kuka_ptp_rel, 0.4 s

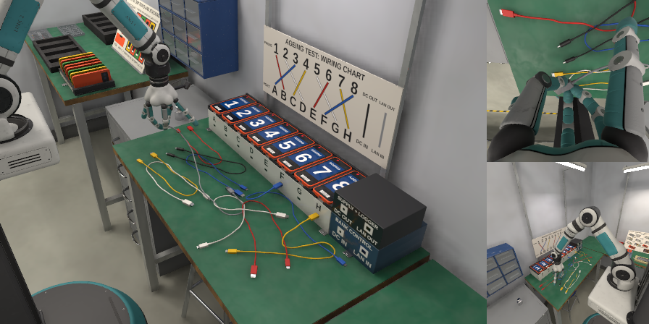R joints -12 30 115 0 35 151, 525 98 129, 0 0 -100, -76 -65 0, 10, tips 0 -14 146, 100 -33 140, 7 11 146, -7 11 146, -94 -31 143. Torso joints 737. Base. Camera 89 -1151 861, 42 71 -57, 86 -52 -1

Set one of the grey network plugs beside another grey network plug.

PTP_REL {A1 2.30, A2 -4.69, A3 0.69, A4 -0.25, A5 4.11, A6 -4.99}
GRIP(0.0)
